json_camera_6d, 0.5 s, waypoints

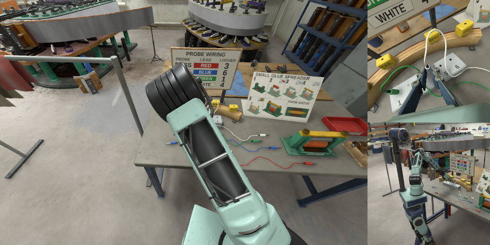R 136 -55 883, 25 -2 97, 93 28 -23, 15. Base. Camera 711, 0 -67 -74
{"arm": {"position": [0.136, -0.055, 0.883], "rotation": [0.264, -0.960, -0.089, 0.932, 0.277, -0.233], "gripper": 0.015}, "base": [0.000, 0.000, 0.000]}

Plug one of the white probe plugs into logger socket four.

{"arm": {"position": [0.136, -0.040, 0.897], "rotation": [0.266, -0.962, -0.059, 0.933, 0.272, -0.234], "gripper": 0.000}, "base": [0.000, 0.001, 0.000]}
